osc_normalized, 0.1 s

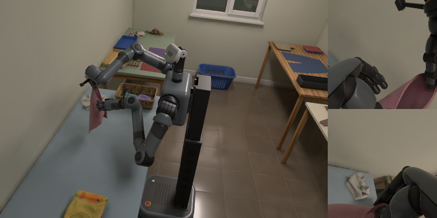R 574 3 1204, -18 -36 -92, 71 -69 13, 0, tips 15 37 124, 24 50 125, 6 50 126, -13 48 121. L 501 64 1136, 72 -61 -34, -65 -76 1, 38, tips 17 -20 123, 26 -73 125, 6 -74 125, -15 -74 121. Base. Camera -18 1423 2098, 7 -82 -57, -98 -15 9

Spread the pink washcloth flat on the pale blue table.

[0.000, 0.000, 0.000, 0.000, 0.000, 0.000, 1.00, 0.000, 0.000, 0.000, 0.000, 0.000, 0.000, 0.000, 0.000, 0.000, 0.000, 0.000, 0.000, 0.026, -0.018, 0.009, 0.000, 0.000, 0.028, 0.22, 0.000, 0.000, 0.000, 0.000, 0.000, 0.000, 0.000, 0.000, 0.000, 0.000, 0.000, 0.000, 0.000, 0.000, 0.000]
